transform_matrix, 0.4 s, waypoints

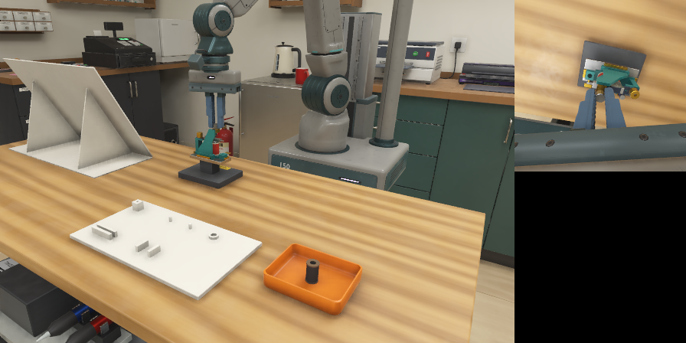R 412 -129 146, 0 0 -100, 30 -95 0, 11. Base. Camera 1090 413 353, -79 -50 -36, -54 84 1
matrix: 0.953 0.302 -0.002 0.412 0.302 -0.953 0.001 -0.129 -0.001 -0.001 -1.000 0.146; gripper: 0.011
base: 0.000 0.000 0.000

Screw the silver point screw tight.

matrix: 0.953 0.302 -0.001 0.412 0.302 -0.953 0.000 -0.129 -0.001 -0.001 -1.000 0.148; gripper: 0.023
